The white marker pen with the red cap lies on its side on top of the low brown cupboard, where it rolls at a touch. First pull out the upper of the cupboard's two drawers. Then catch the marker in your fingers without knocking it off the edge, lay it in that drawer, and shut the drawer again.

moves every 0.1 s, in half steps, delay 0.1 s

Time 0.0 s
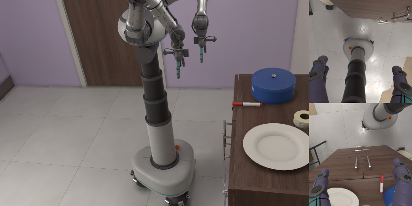C535 R500684567500600500522500598083t500450596i508549597m492549597e468595567 L530699623500600500478500402083t500550596i508451597m492451597e533628671

hold
R500502500 L500502500
R500506500e500506500 L500506500e500506500
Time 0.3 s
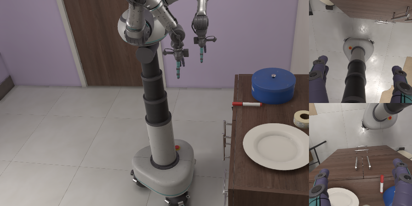C535 R500684567500600500522500598083t500450596i508549597m492549597e468595567 L530699623500600500478500402083t500550596i508451597m492451597e533628671

R500512500e497514500 L500512500e500514500
R500518500e497520500 L499518501e500520500
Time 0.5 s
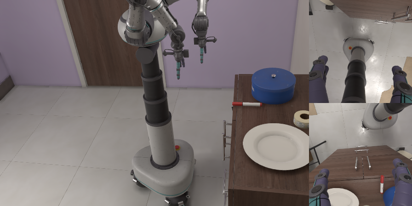C535 R500685567500600500522500598083t500450596i508549597m492549597e469595567 L530700623500600500478500402083t500550596i508451597m492451597e533629671

R500524500e499526501 L499524501e500526500
R500532500e499532501 L500532500e500532500
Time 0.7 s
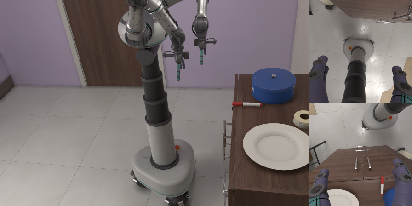C535 R500687567500600500522500598083t500450596i508549597m492549597e469598567 L530703623500600500478500402083t500550596i508451597m492451597e533631671

R500538500e499538499 L500538500e500538500
R499542501e501540499 L500542500e500542500
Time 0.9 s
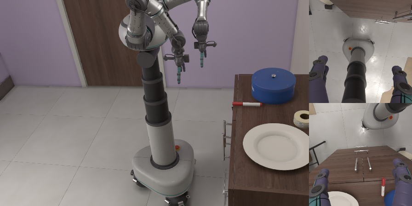C535 R500691567500600500522500598083t500450596i508549597m492549597e469601567 L530707623500600500478500402083t500550596i508451597m492451597e533635671

R499546501e508542501 L500546500e501544499
R500550500e513542502 L500550500e500546497
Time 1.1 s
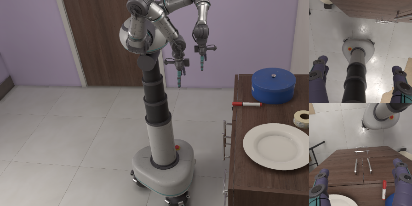C535 R500696567500600500522500598083t500450596i508549597m492549597e469606567 L530712623500600500478500402083t500550596i508451597m492451597e533640671

R500546500e507542499 L500546500e501544499
R500540500e501540499 L500540500e500540500
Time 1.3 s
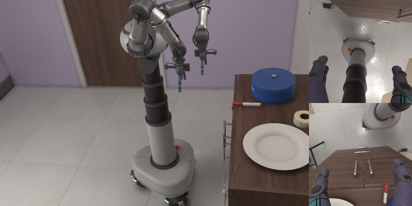C535 R500702567500600500522500598083t500450596i508549597m492549597e470610567 L530718623500600500478500402083t500550596i508451597m492451597e534645670

R499538501e500538500 L499538501e500538500
R500536500e496538501 L499534501e499536501
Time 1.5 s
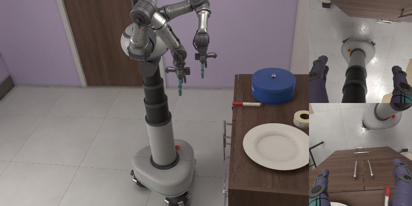C535 R500706567500600500522500598083t500450596i508549597m492549597e471615567 L530722623500600500478500402083t500550596i508451597m492451597e534649670

R500540500e499540501 L500538500e500540500
R500538500e497540500 L500540500e500542500
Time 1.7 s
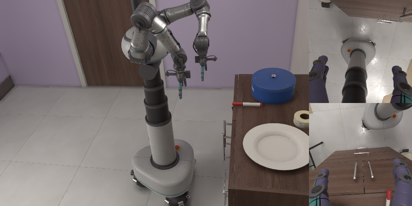C535 R500712567500600500522500598083t500450596i508549597m492549597e471622567 L530727623500600500478500402083t500550596i508451597m492451597e534656670

R500538500e499540499 L500540500e500540500
R500538500e500540500 L500538500e500538500
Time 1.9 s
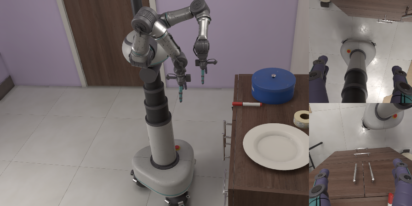C535 R500716567500600500522500598083t500450596i508549597m492549597e470626567 L530732623500600500478500402083t500550596i508451597m492451597e534660670

R499542501e503540500 L500540500e500540500
R499540501e500540500 L500540500e500540500
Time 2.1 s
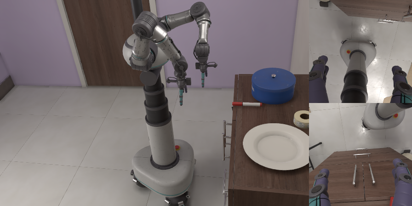C535 R500719567500600500522500598083t500450596i508549597m492549597e470628567 L530735623500600500478500402083t500550596i508451597m492451597e534662670

R500538500e497540500 L500538500e500540500
R500540500e500542500 L500540500e500542500
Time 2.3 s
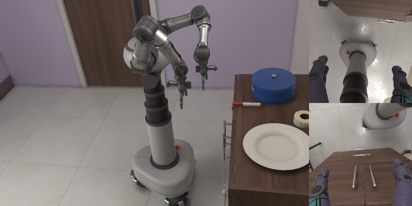C535 R500724567500600500522500598083t500450596i508549597m492549597e471633567 L530740623500600500478500402083t500550596i508451597m492451597e534667670

R500540500e500540500 L500540500e500542500
R500538500e500540500 L500538500e500540500
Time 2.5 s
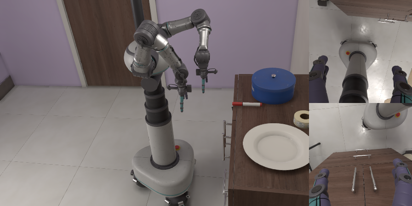C535 R500730567500600500522500598083t500450596i508549597m492549597e470640567 L530745623500600500478500402083t500550596i508451597m492451597e534674670

R500538500e500540500 L499538501e500538500
R500538500e499540501 L499538501e500538500
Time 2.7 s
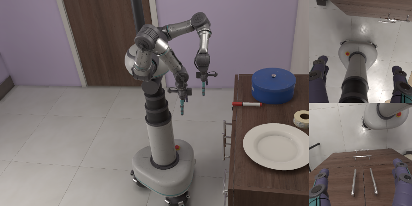C535 R500733567500600500522500598083t500450596i508549597m492549597e470642567 L530749623500600500478500402083t500550596i508451597m492451597e534676670

R500542500e500542500 L500542500e500542500
R499542501e499542499 L500542500e500542500
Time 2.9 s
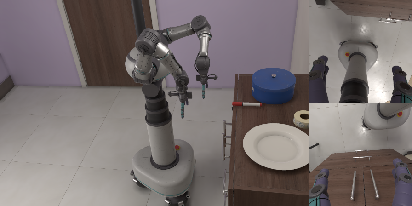C535 R500739567500600500522500598083t500450596i508549597m492549597e470649567 L530754623500600500478500402083t500550596i508451597m492451597e534683670

R499538501e497540500 L500538500e500540500
R500540500e501540501 L500540500e500540500
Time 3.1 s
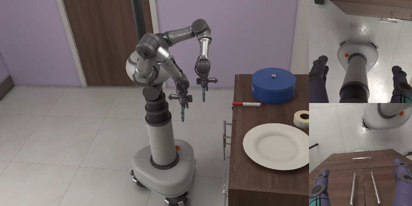C535 R500742567500600500522500598083t500450596i508549597m492549597e470651567 L530758623500600500478500402083t500550596i508451597m492451597e534685670

R500540500e500540500 L500540500e500540500
R500540500e500540500 L500540500e500542500
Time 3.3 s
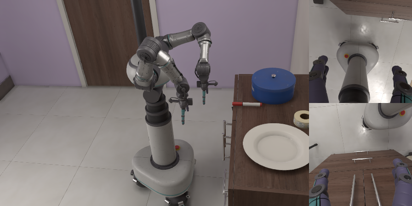C535 R500747567500600500522500598083t500450596i508549597m492549597e470655567 L530762623500600500478500402083t500550596i508451597m492451597e534690670

R500538500e500540500 L500538500e500540500
R500540500e500540500 L500540500e500540500
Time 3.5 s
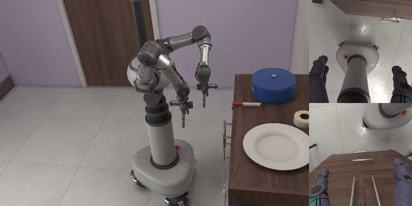C535 R500751567500600500522500598083t500450596i508549597m492549597e470660567 L530767623500600500478500402083t500550596i508451597m492451597e534694670

R500540500e500540500 L499540501e500540500
R500540500e500540500 L499540501e500540500
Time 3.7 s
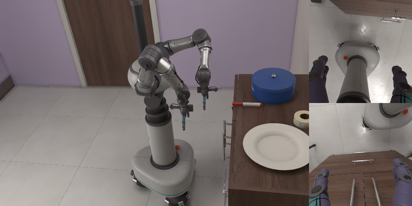C535 R500757567500600500522500598083t500450596i508549597m492549597e470667567 L530772623500600500478500402083t500550596i508451597m492451597e534701670

R500540500e500540500 L500538500e500540500
R499538501e497540500 L500538500e500540500
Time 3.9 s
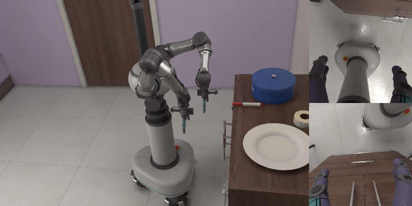C535 R500760567500600500522500598083t500450596i508549597m492549597e470669567 L530776623500600500478500402083t500550596i508451597m492451597e534703670

R499538501e497540500 L500540500e500540500
R500540500e500540500 L500540500e500540500
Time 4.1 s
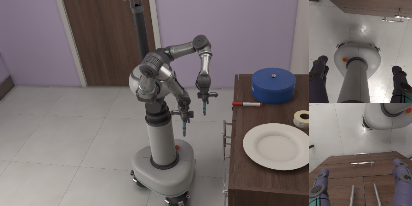C535 R500766567500600500522500598083t500450596i508549597m492549597e470676567 L530781623500600500478500402083t500550596i508451597m492451597e534710670

R500542500e503540500 L500540500e500542500
R500540500e500540500 L500540500e500540500
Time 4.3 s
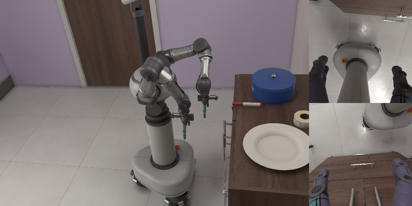C535 R500770567500600500522500598083t500450596i508549597m492549597e470680567 L530786623500600500478500402083t500550596i508451597m492451597e534714670

R500540500e500540500 L500540500e500540500
R500540500e500540500 L500540500e500540500
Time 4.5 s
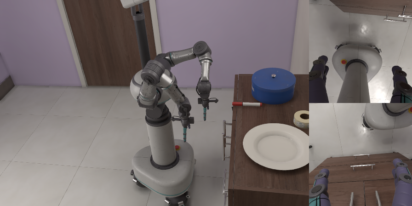C535 R500774567500600500522500598083t500450596i508549597m492549597e470682567 L530789623500600500478500402083t500550596i508451597m492451597e534717670

R500536500e496540501 L500536500e500538500
R500530500e487538501 L500530500e499536501
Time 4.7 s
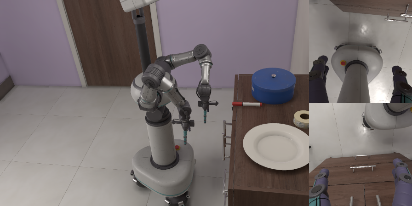C535 R500779567500600500522500598083t500450596i508549597m492549597e470689567 L530795623500600500478500402083t500550596i508451597m492451597e533723670

R500524500e486534499 L499524501e500530503
R500518500e493522498 L499518501e499522501
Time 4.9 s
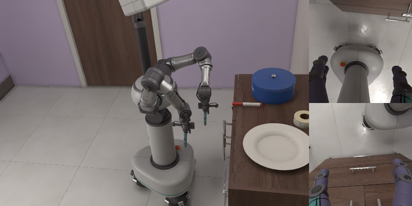C535 R500781567500600500522500598083t500450596i508549597m492549597e469691567 L530797623500600500478500402083t500550596i508451597m492451597e533725671

R500512500e500512500 L500512500e500514500
hold
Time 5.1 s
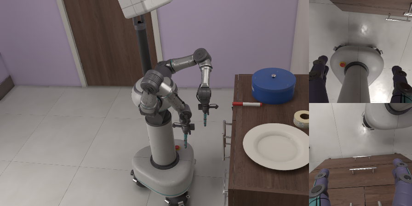C535 R500783567500600500522500598083t500450596i508549597m492549597e468694567 L530798623500600500478500402083t500550596i508451597m492451597e533728671

hold
hold
hold
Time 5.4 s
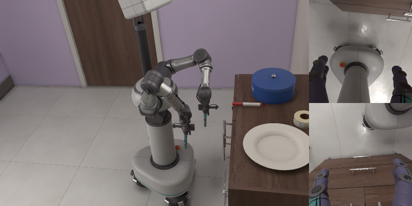C535 R500783567500600500522500598083t500450596i508549597m492549597e468695567 L530799623500600500478500402083t500550596i508451597m492451597e533728671

R509516498503508497500t500503500i500497500m500497500
R519530494506518495500t500506500i500494500m500494500
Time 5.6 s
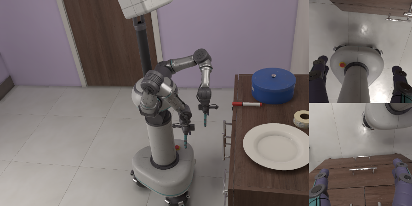C535 R500784567500600500523500597083t500450596i508549597m492549597e468695567 L530799623500600500478500402083t500550596i508451597m492451597e533728671

R530542492507524493500t500509500i500491500m500491500 L500502500
R535550491508528491500t500510500i500490500m500490500
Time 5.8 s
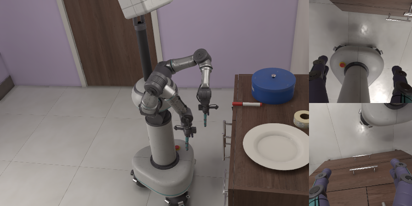C535 R503788566502600503530497595078t500455596i508544597m492544597e472696566 L530799623500600500478500402083t500550596i508451597m492451597e533728671

R535552491509532489500t500510500i500490500m500490500
R535550491512532489500t500508500i500489500m500489500
